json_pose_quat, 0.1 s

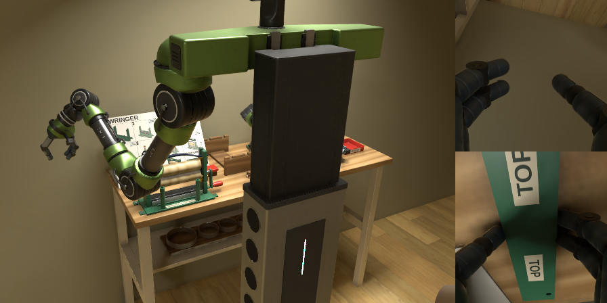R 704 -412 18, 14 -2 -99, 17 99 0, 47, tips 0 -33 146, 12 32 146, -12 31 147. L 602 502 230, 30 16 -94, -16 98 11, 41, tips 0 29 146, 12 -29 147, -12 -29 147. Base. Camera -868 594 840, 81 -43 -40, -46 -89 1
{"right": {"position": [0.704, -0.412, 0.018], "rotation": [0.069, 0.084, 0.994, -0.005], "gripper": 0.047, "thumb": [0.000, -0.033, 0.146], "index": [0.012, 0.032, 0.146], "middle": [-0.012, 0.031, 0.147]}, "left": {"position": [0.602, 0.502, 0.230], "rotation": [0.158, -0.070, 0.983, 0.069], "gripper": 0.041, "thumb": [0.000, 0.029, 0.146], "index": [0.012, -0.029, 0.147], "middle": [-0.012, -0.029, 0.147]}, "base": [0.000, 0.000, 0.000]}

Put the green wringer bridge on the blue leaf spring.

{"right": {"position": [0.703, -0.413, 0.015], "rotation": [0.069, 0.084, 0.994, -0.008], "gripper": 0.045, "thumb": [0.000, -0.031, 0.145], "index": [0.012, 0.028, 0.147], "middle": [-0.012, 0.029, 0.146]}}
